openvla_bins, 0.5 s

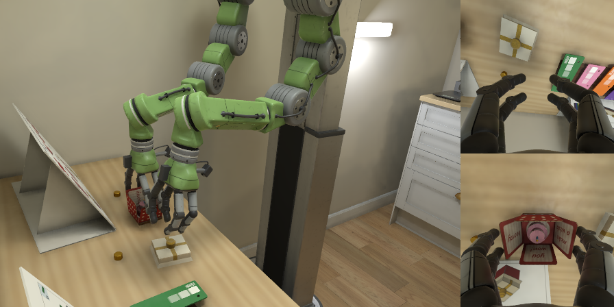R -245 122 1093, -6 92 40, 59 35 -73, 124, tips 18 -70 146, 18 70 147, -18 69 147, -18 -70 147. L -138 153 855, -25 94 21, 67 33 -66, 37, tips 18 27 146, 18 -26 147, -18 -26 146, -18 26 146. Base. Camera 625, 6 -92 -39

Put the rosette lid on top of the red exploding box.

128 128 128 128 128 128 206 128 138 128 128 119 128 128 119 128 128 137 128 128 128 128 128 128 128 75 128 128 128 128 128 128 128 128 128 128 128 128 128 128 128
